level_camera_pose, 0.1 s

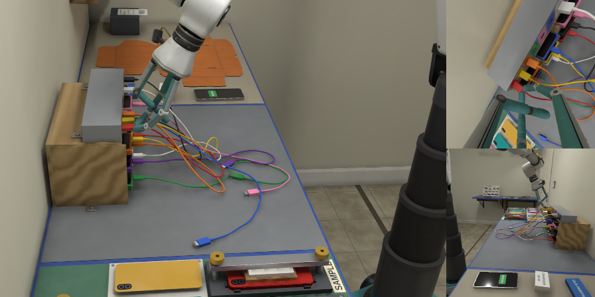R -156 560 1049, -49 87 -6, 86 50 11, 36, tips 0 53 154, 9 7 201, -6 7 201. Base. Camera 1596, 3 50 86, 100 -5 0
R461640512451587494586550511036t500500500i500500500m500500500 B500500500

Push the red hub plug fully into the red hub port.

R458639512449586494585551511027i492492497m501492497
